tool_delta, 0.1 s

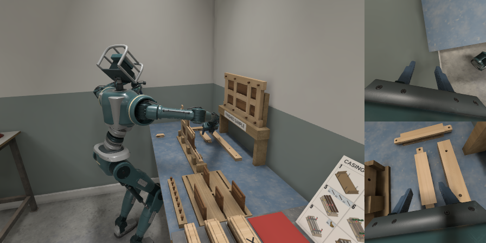R 179 624 1505, -14 79 60, 97 0 23, 67. L -386 404 1851, 23 91 35, -18 39 -90, 50. Base. Camera 692, -1 33 94, 100 3 0

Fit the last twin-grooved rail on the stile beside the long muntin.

R496501506499501500500 L500500500
